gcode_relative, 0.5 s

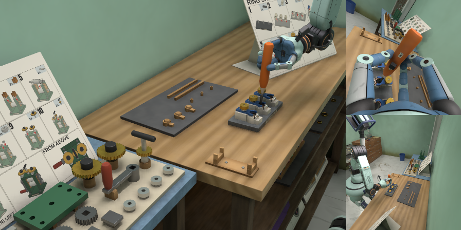R 374 46 168, 35 93 -12, 93 -34 11, 12, tips 0 -31 146, 4 3 143, -5 3 145. Base. Camera -14 1125 584, 48 -75 -46, -85 -53 -2

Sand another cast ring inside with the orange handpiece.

G91 G1 X-0.2 Y0.0 Z0.3 A2.1 B-1.3 C0.4 S26.5
